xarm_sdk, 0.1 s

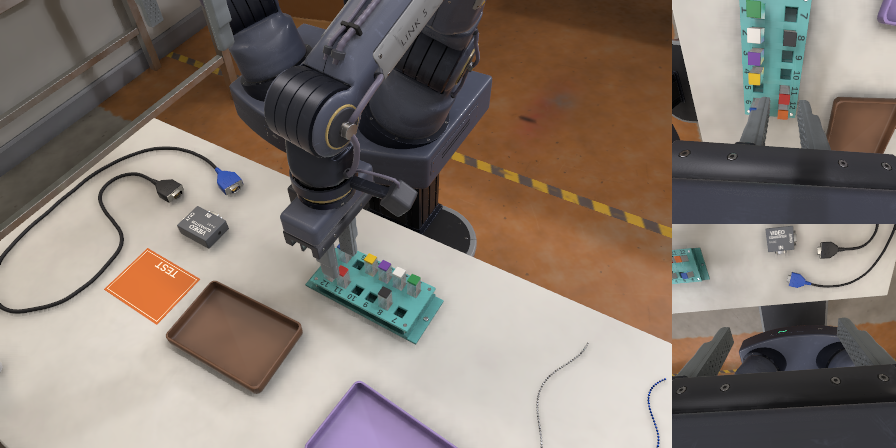R 375 40 291, 0 0 -100, 0 -100 0, 110. L 447 283 80, 0 0 -100, 100 0 0, 29. Camera 754 567 628, -48 -44 -76, -57 82 -11
right.set_servo_cartesian([375.0, 40.4, 290.9, 179.9, 0.1, 0.0])
right.set_gripper_position(850)
left.set_servo_cartesian([446.7, 283.2, 79.9, -179.8, 0.0, 89.8])
left.set_gripper_position(220)

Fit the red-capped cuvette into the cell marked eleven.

right.set_servo_cartesian([374.8, 40.3, 291.0, 180.0, 0.1, 0.0])
left.set_servo_cartesian([447.1, 283.6, 125.4, -179.6, 0.0, 89.7])
left.set_gripper_position(473)
